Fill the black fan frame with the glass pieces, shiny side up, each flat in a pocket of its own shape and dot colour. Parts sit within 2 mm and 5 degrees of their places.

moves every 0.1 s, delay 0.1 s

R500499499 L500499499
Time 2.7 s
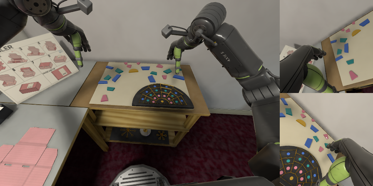C549 R539574357500600499489501599096t515488623i521606624m504606625r487607622l472604602e599566304 L445557347500600500512500401096t515512623i521394624m504394625r487393622l472396602e391541282 E494548

B501500497
B504499488
B508498476
B512497464
B515497454
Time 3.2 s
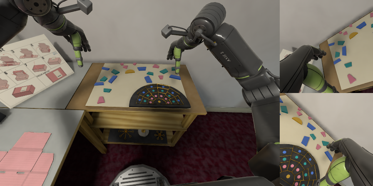C548 R539574358500600499489501599096t515488623i521606624m504606625r487607622l472604602e598567306 L445557347500600500512500401096t515512623i521394624m504394625r487393622l472396602e391542280 E494548

B518496445
B520495437
B522494430
B524494426
B525493423
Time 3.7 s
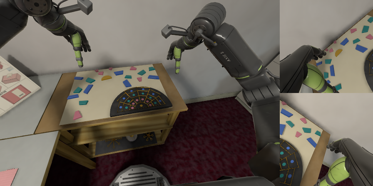C549 R539574358500600499489501599096t515488623i521606624m504606625r487607622l472604602e597567306 L445557347500600500512499401096t515512623i521394624m504394625r487393622l472396602e390542277 E494548

B524493423
B524493424
B523494428
B521495433
B519495439
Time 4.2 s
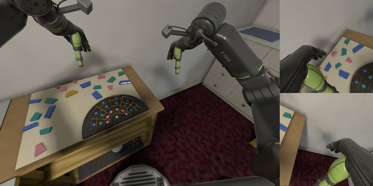C549 R539574357500600499489501599096t515488623i521606624m504606625r487607622l472604602e597566305 L445557347500600499512499401096t515512623i521394624m504394625r487393622l472396602e390541277 E494548

B517496447
B514497457
B510498468
B507498480
B503499491
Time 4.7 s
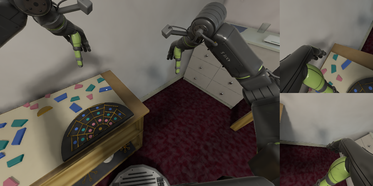C549 R539575357500600499489501599096t515488623i521606624m504606625r487607622l472604602e598566304 L445557346500600499512499401096t515512623i521394624m504394625r487393622l472396602e391541280 E494548

hold
hold
hold
hold
hold
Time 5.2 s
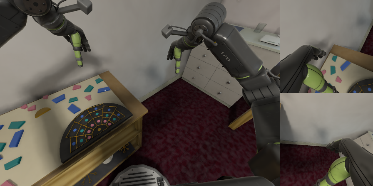C549 R539574358500600499489501599096t515488623i521606624m504606625r487607622l472604602e599567304 L445557347500600500512500401096t515512623i521394624m504394625r487393622l472396602e391541282 E494548

hold
hold
hold
E506500
E528501
E560501
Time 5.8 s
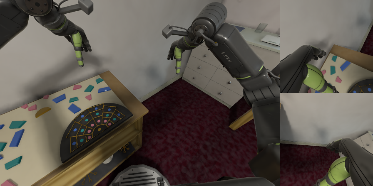C549 R543574356500600499492501600096t515488623i521606624m504606625r487607622l472604602e601566301 L449557349500600500509500400096t515512623i521394624m504394625r487393622l472396602e393541285 E496548

E594502
E619502
E631502
E626502
E605502
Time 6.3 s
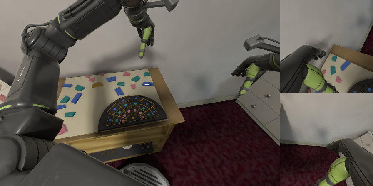C549 R608574311500600499549501587096t515488623i521606624m504606625r487607622l472604602e625566233 L525557358500600499451500413096t515512623i521394624m504394625r487393622l472396602e444541336 E530548

E571502
hold
hold
hold
hold
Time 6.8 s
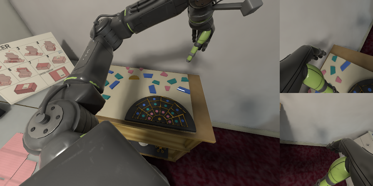C550 R625574283499600499569501572096t515488623i521606624m504606625r487607622l472604602e623566203 L556557348500600500432500427096t515512623i521394624m504394625r487393622l472396602e472541347 E544549

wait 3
Lm500502500
Li498500500m500519499r500511501l500502501
Li496500500m500544485r500542494l502524507
Li495500500m501554462r502563467l506554496
Lm502539457r503549448l507560468
Li498500500m502516470l505537455
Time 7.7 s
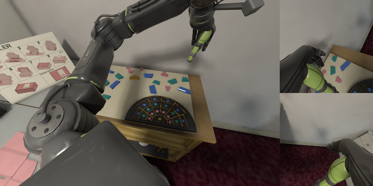C550 R625574283499600499569501572096t515488623i521606624m504606625r487607622l472604602e623566202 L556557348500600500432500427080t515512623i517394624m505440608r488439612l475425609e472541347 E544549

Lm501504488l501510466
Lm500501494l500500486
Lt500499500i500501500m500500496r500499495l500499494
L499500500t500488501i500511501m500500497
L499502500t500485501i500513501
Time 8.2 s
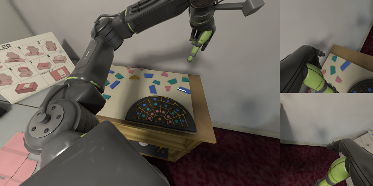C550 R625574283499600499569501572096t515488623i521606624m504606625r487607622l472604602e623566202 L556557348500600500432500427071t515512623i515395624m506456576r490460569l479462562e472541347 E544549

L498506502500498500500t500487498i500515494r500500499
L497512504500496500500t500489492i500514486
L496519506500495500500t501488484i501513484
L495526508500494500500t501490485i501509489
L495531510500493500500t500494491i500503496
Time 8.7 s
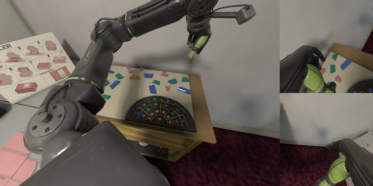C550 R625574283499600499569501572096t515488623i521606624m504606625r487607622l472604602e622566202 L555564350500600499436499423033t517487613i516422610m506456575r490460566l479461560e470546348 E544549

L495535511500492500500t500496496i500502499
L494536512501491500500t499500501
L494536512501491499500t500496500i501506499m500500498r500500499l500499499
L494536512500491499500t500498500i500501500m500500499r500501500l500499500e493514501
L494536512500491500500i500499500m500500501e494513500
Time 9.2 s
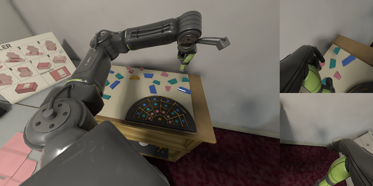C550 R625574283499600499569501572096t515488623i521606624m504606625r487607622l472604602e623566202 L553581356500600500447500415026t516483608i516426607m506456574r490460566l479461559e466553349 E544549

L494536512500491500500t500500499m500500501r500500501e495513500
L494537512500491500500
L494536512501491500500
L494536512501491500500
L495536512500491500500
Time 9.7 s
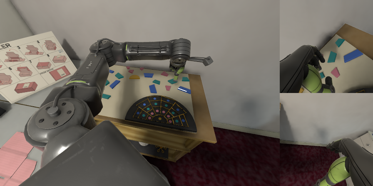C550 R625573283499600499569501572096t515488623i521606624m504606625r487607622l472604602e623566203 L550603364500600500464500407025t516481606i516425607m506456574r490460567l478460560e464562349 E544549

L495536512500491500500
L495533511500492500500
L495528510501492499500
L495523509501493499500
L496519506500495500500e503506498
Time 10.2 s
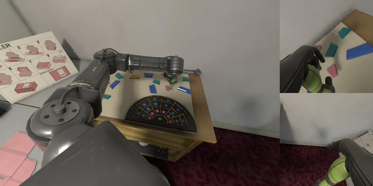C550 R625573283499600499569501572096t515488623i521606624m504606625r487607622l472604602e623566203 L547620370500600500478500402025t516481606i516425607m506456574r490460567l478460560e464569348 E544549

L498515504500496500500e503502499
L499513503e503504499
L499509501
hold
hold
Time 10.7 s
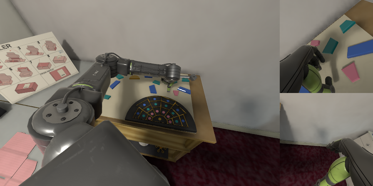C550 R625574283499600499569501572096t515488623i521606624m504606625r487607622l472604602e623566202 L546630373500600501484501401025t516481606i516425607m506456574r490460567l478460560e465572347 E544549

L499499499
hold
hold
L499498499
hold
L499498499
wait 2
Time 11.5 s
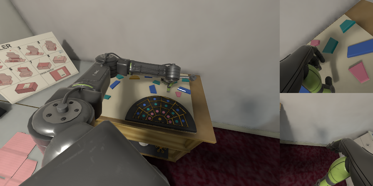C550 R625574283499600499569501572096t515488623i521606624m504606625r487607622l472604602e623566202 L546630372500600501484501401025t516481606i516425607m506456574r490460567l478460560e464572347 E544549

L501491501500498500500
L502483503500495500500t500501500i500499500
L507480509500490500500
L511482515500484500500
L516492522500477500500
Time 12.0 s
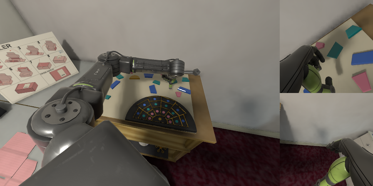C550 R625574283499600499569501572096t515488623i521606624m504606625r487607622l472604602e623566202 L549622377500600500499500400026t516482606i516425607m506456574r490460567l478460560e471570347 E544549

L520503528500471500500
L518511526500473501500
L514514519501478501500
L508515512501486500500
L504513507501492500500
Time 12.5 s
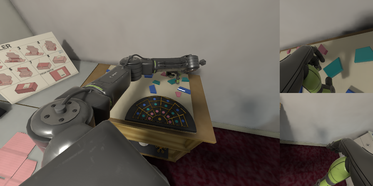C550 R625574283499600499569501572096t515488623i521606624m504606625r487607622l472604602e622566202 L556627388499600500539500408026t516482606i516425607m506456574r490460567l478460560e490572342 E544549

L501507504
hold
hold
hold
L499503499500500499500e501499500
L500508499
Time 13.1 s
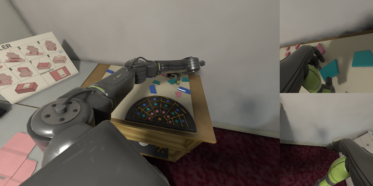C550 R625574283499600499569501572096t515488623i521606624m504606625r487607622l472604602e622566202 L557630389499600500543501410026t516482606i516425607m506456574r490460567l478460560e496574340 E544549

L500508499
L499506499
L499503500
L499501499t500496500i500505500
hold
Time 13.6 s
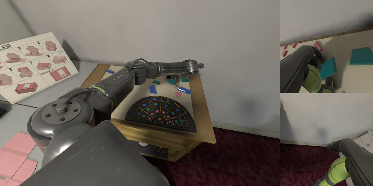C550 R625574283499600499569501572096t515488623i521606624m504606625r487607622l472604602e622566202 L557634389500600500543500410026t516482606i516425607m506456574r490460567l478460560e496575340 E544549

Lt501496500i501505500
L499499500t500501500i500501500
Lt500500499i500502499m500500499r500500499l501500499
Lt500496499i501505498m500500497r500500497l500500498
Lt500493499i501507498l501500497
L499497499m500500497r500500497
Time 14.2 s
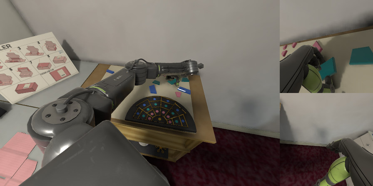C550 R625574283499600499569501572096t515488623i521606624m504606625r487607622l472604602e622566202 L557634389500600500543500410021t516479606i517430607m506456572r490460565l479460558e496575340 E544549

L499496499t501492498i501508498m500500497r500500497l501500498
L499493500m500500497r500500497l500500498
L499489499m500500497r500500497l500500498
L497484497500501500500m500500497r500500497l500500498
L495482493
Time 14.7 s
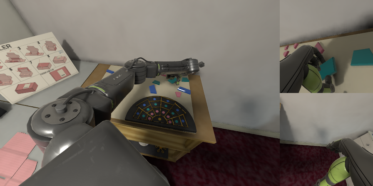C550 R625574283499600499569501572096t515488623i521606624m504606625r487607622l472604602e622566202 L557631389500600500543500410020t517478607i517430608m506456568r491460560l479460555e495574340 E544549

L489480485500503500500i501509497m500500497r500499497l500499498
L482480476500505500500
L474483464500507500500e462495512
L467487453499509500500m500499498r499499499l500499498e458495511
L461490445499510500500
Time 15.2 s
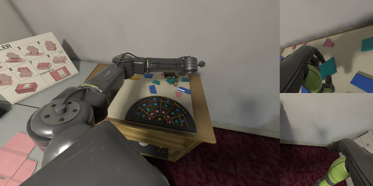C550 R625574282499600499569501572096t515488623i521606624m504606625r487607622l472604602e622566202 L548622376500600501534501406020t517478607i517430608m506456564r491459557l479459552e482572345 E544549

L459494442499511500500
L460497443499511501500r500498499
L464499448499510501500e474494501
L470504457499508501500e481492501
L476508466499506500500e487498499
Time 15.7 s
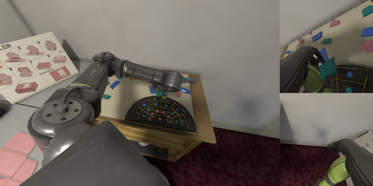C550 R625574283499600499569501572096t515488623i521606624m504606625r487607622l472604602e623566202 L529620347500600501516501401020t517478607i517430608m506455563r490457556l478458551e462571347 E544549

L484511477499504500500
L491511487499503500500
L496508494
hold
L500499499500500501500
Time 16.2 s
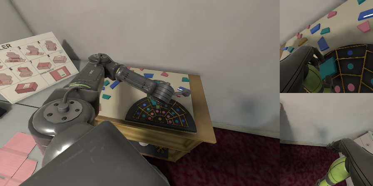C550 R625574283499600499569501572096t515488623i521606624m504606625r487607622l472604602e623566203 L523625339500600500510500400020t517478607i517430608m506455563r490457556l478458551e457572347 E544549

hold
hold
L498503500
L498506500
L498508499
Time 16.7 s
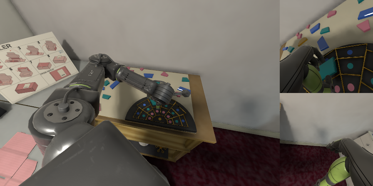C550 R625574283499600499569501572096t515488623i521606624m504606625r487607622l472604602e623566203 L523627339500600500510500400020t517478607i517430608m506455563r490457556l478458551e457573346 E544549

L499508499
L500505500
L500502500t500494498i501507498
Lt500498499i500502499
L499500499t500501500i500499500
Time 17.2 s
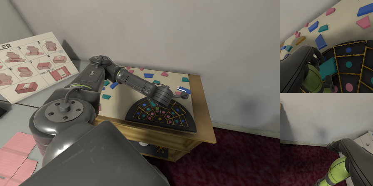C550 R625574283499600499569501572096t515488623i521606624m504606625r487607622l472604602e623566203 L523630339499600500510500400020t517478607i517430608m506455563r490457556l478458551e457574346 E544549

Lt500504500i500497500
hold
hold
L500498499t499500500i500498500m500501503r500501502l500501501
L500494499t500499500m500501507r500503503l500502505
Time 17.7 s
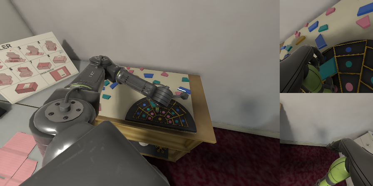C550 R625574283499600499569501572096t515488623i521606624m504606625r487607622l472604602e623566203 L523630339499600500510500400026t516482607i517426608m506456563r490457556l478459551e457574346 E544549

L500490500501500500500t500499500m500502507r500502506l500501504
L498486502501499500500m500500506r500501504l501502504
L496483506500497500500m500500505l501501504
L492483514500494499500r500500502l501501504
L487486524500489498500r500500502
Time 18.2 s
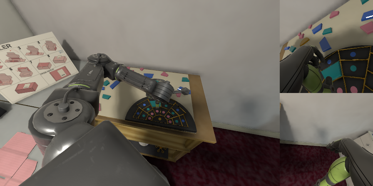C550 R625574283499600499569501572096t515488623i521606624m504606625r487607622l472604602e623566203 L521623342500600501515501401025t517481607i517425608m506457573r490460562l479461558e455571347 E544549

L480491537501484497500r500500502e476488498
L474496548501479497500r500500502e472488497
L470499554501476497500r500500502
L469499558502474497500r500500502
L469498560503473497500
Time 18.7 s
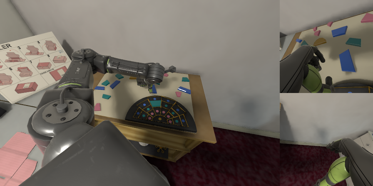C550 R625574283499600499569501572096t515488623i521606624m504606625r487607622l472604602e623566203 L507620368505600503552500415025t517481607i517425608m506457574r490460565l479461559e442566344 E544549

L469499559503474497500
L468500559503473497500e499497500
L470500558504473497500e506498502
L472503556504475498500e514502504
L475509551504478499500e518505504
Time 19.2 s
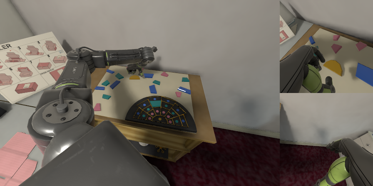C550 R625574283499600499569501572096t515488623i521606624m504606625r487607622l472604602e623566202 L492621397507599510584500446025t517481607i517425608m506457574r490460566l479461559e441566344 E544549

L478513541504481499500
L484515531503485499500
L490514520502491500500
L495512511502495500500
L499507504
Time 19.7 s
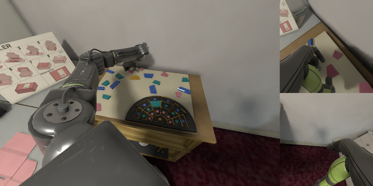C550 R625574283499600499569501572096t515488623i521606624m504606625r487607622l472604602e623566202 L482629415505599516596500471025t517481607i517425608m506457574r490460566l479461559e450569346 E544549

hold
hold
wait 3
L501498498
hold
hold
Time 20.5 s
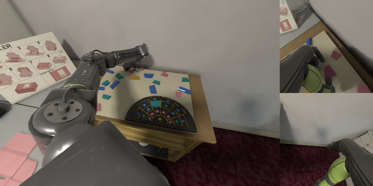C550 R625574283499600499569501572096t515488623i521606624m504606625r487607622l472604602e623566202 L482630416505598517596500472025t517481607i517425608m506457574r490460566l479461559e451570346 E544549

hold
L501503499
L501508500
L501509500
L500506499
L500502499500500500500
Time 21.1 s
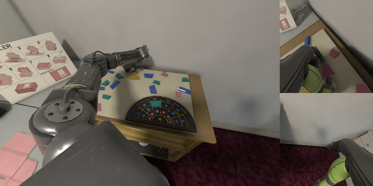C550 R625574283499600499569501572096t515488623i521606624m504606625r487607622l472604602e623566202 L482633416505598517596500472025t517481607i517425608m506457574r490460566l479461559e453571346 E544549

L500500499t500496500i500505500
hold
Li500505500
Lt500499500i500501500
Lt500500499i501503499r500500499
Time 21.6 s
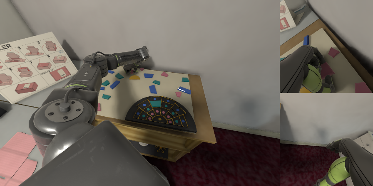C550 R625574283499600499569501572096t515488623i521606624m504606625r487607622l472604602e623566202 L482634416505598517596500472020t516478607i517430608m506457574r490460566l479461559e453572346 E544549

Lt500497499i501505498m500500497r500500497l500499498
Lt500494498i501508497l501500497
Li501506497m500500497r500500497l501500497
L499496499t501492498i501508498m500500497r500500497l501499497
L499492499m500500497r500500497l500500498
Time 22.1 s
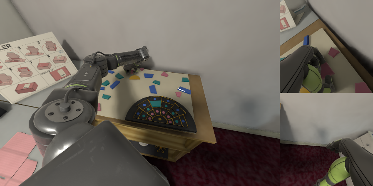C550 R625574283499600499569501572096t515488623i521606624m504606625r487607622l472604602e623566202 L482634416505598517596500472018t517477606i517431607m506457570r490460562l479461556e453572346 E544549

L500488498m500500497r500500497l500500498
L501484497500502500500m500500497r500500497l500500498
L502481496500505500500
L503480491500510500500m500500497r500499498l500499498
L504481485500516500500
